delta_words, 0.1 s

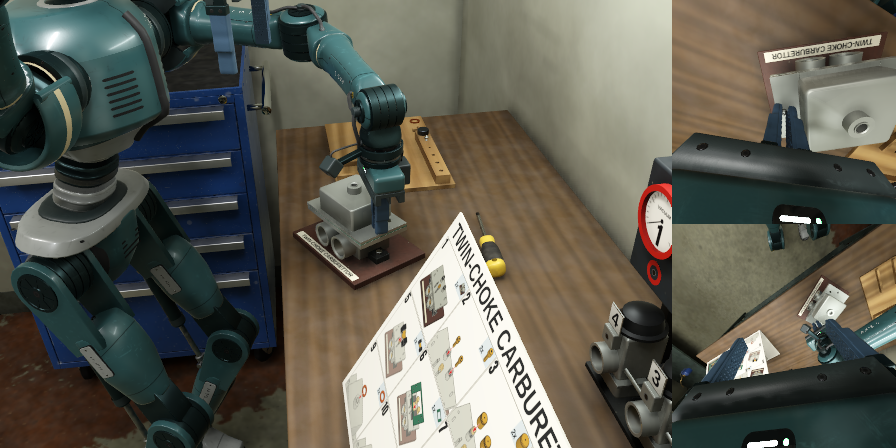R -130 263 842, 0 100 0, 26 0 96, 110. L 42 584 908, -2 100 5, -22 -5 97, 8. Base. Camera 674, -3 54 84, 100 5 0

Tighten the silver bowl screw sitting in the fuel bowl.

R right 1 L right 2 down 1 tipnear 1 cw 26 tipleft 1 close 8 B500500500
